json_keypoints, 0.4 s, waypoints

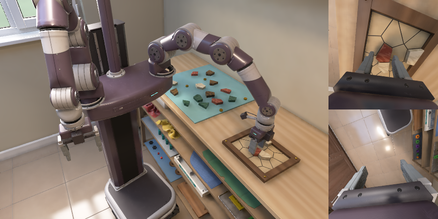R 248 -301 1067, 0 0 -100, 26 96 0, 94. L 546 329 904, 0 0 -100, 4 100 0, 52. Base. Camera 847 -403 1645, -64 48 -60, 62 79 -2
{"right": {"points": [248.5, -302.0, 1186.9, 233.3, -356.4, 1066.7, 263.4, -246.5, 1067.1]}, "left": {"points": [545.8, 328.9, 1024.1, 547.2, 364.9, 904.1, 544.2, 293.1, 904.1]}, "base": [0.0, 0.0, 0.000]}

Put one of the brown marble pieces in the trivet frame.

{"right": {"points": [247.8, -302.0, 1187.0, 232.9, -356.5, 1066.8, 262.9, -246.5, 1067.2]}, "left": {"points": [492.5, 362.3, 1063.0, 494.3, 409.6, 943.1, 490.4, 315.4, 942.9]}, "base": [0.1, -0.1, 0.000]}
